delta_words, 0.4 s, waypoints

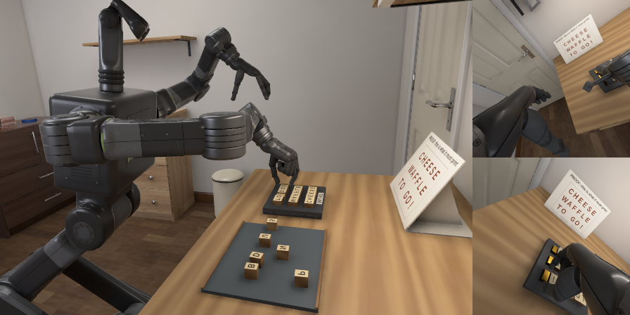R 131 358 952, 0 100 0, 95 0 -31, 16, tips 15 25 124, 15 68 125, 7 43 66, -10 41 59, -22 40 52. L 42 123 1175, 0 100 0, -99 0 14, 96, tips 15 12 123, 21 -106 124, 4 -106 125, -13 -107 122, -28 -104 102. Base. Camera 406, -1 28 96, 100 5 0

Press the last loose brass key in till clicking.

R left 18 up 2 away 7 open 1t500500500i500500500m499500506r500499505l501499506 L right 0 tipaway 0 B500500500
